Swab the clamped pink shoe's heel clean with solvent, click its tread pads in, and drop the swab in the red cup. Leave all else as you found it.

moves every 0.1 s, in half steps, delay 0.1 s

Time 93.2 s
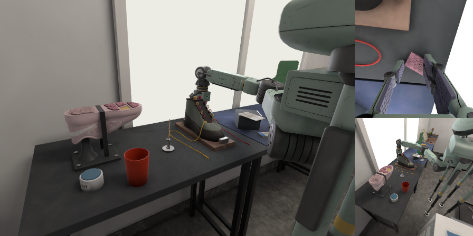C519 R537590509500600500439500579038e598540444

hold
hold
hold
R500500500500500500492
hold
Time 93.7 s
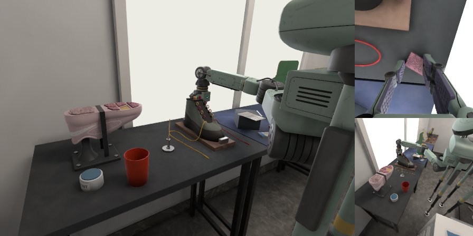C519 R537590509500600500439500579036e598540444

hold
hold
hold
R500476500
R496450500502498502500
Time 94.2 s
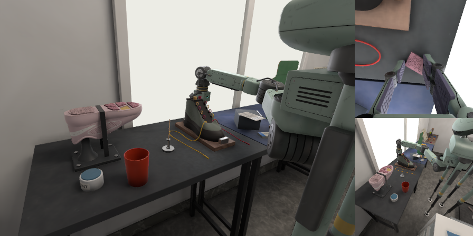C519 R537590509500600500439500579036e598540444

R488424497504494504500
R479410494504492506500
R465408487504492506500
R450414480504492504500
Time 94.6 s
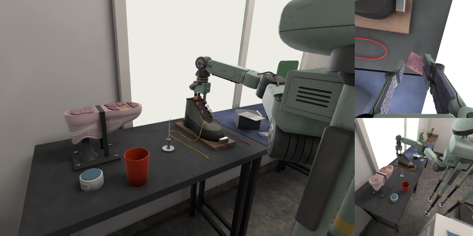C519 R535577509498600502437497578036e597532443

R440426472502492502500
R431434467502492502500
R427444461502492500500
R422450454502490500500
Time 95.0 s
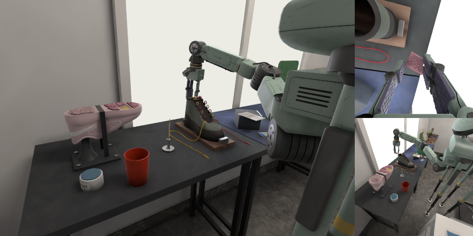C519 R521557503495600505432493573036e589524442

R422454446502490500500
R425460441500492500500
R431466437500492500500
R432468429500492500500
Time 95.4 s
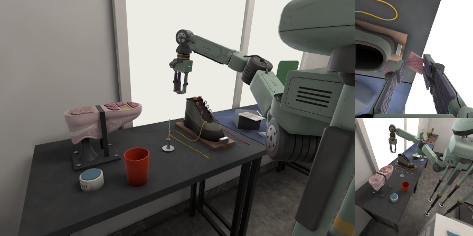C519 R505547492495600506427492568036e578518441

R434472423498492498500
R438476420498492498500
R442480416498492498500
R448484416498492498500
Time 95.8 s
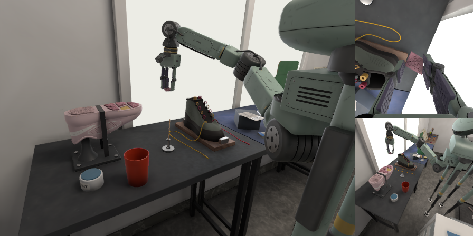C519 R490540475495600505423493563036e570514439

R449486414498492498500
R449488410498492498500
R451490411496492498500
R451494407496492498500
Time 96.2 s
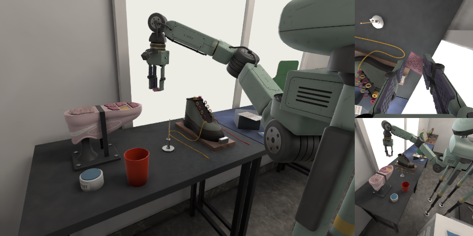C519 R480537458497600504419495559036e562511437

R455496407498492498500
R457498409498492500500
R455502409498492500500
R455506411498492498500
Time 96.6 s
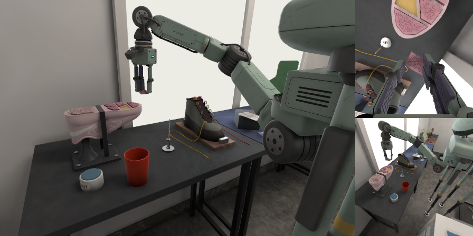C519 R469536437498600503416497554036e553509434

R457510409498492498500
R462514419498492498500
R474518444498492498500
R485522467498492500500
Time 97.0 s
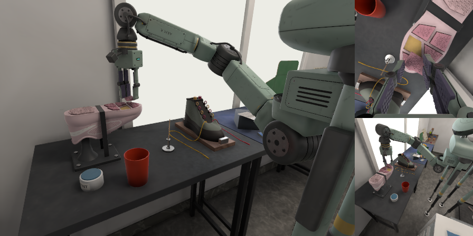C519 R459538416500600501412499548036e543508429

R493514486498496500500
R498504496
R500500500
hold
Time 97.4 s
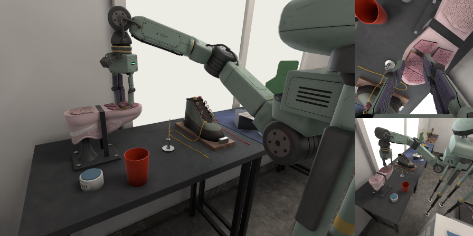C519 R457541411500600500411500545037e540509429

hold
R500504502
R500506502
R500508500
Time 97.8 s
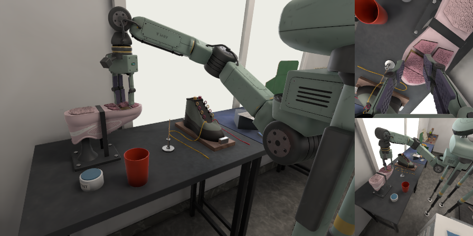C519 R457542411500600500411500545038e540509429

R500508500
R500508500
R500506500
hold
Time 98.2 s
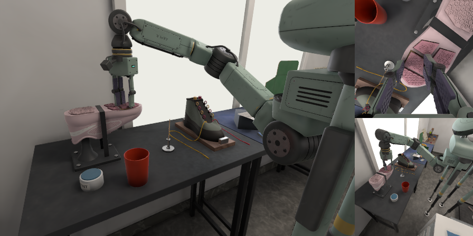C519 R457543411500600500411500545038e541510430

hold
hold
R502500500500500500510
hold
hold
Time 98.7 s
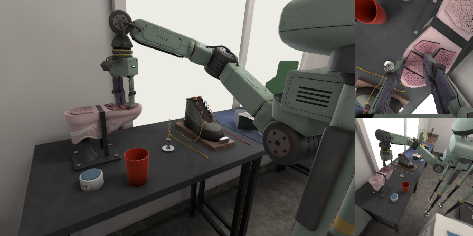C519 R457544411500600500411500545041e541510430

hold
R500496500
R500490500
R500488500
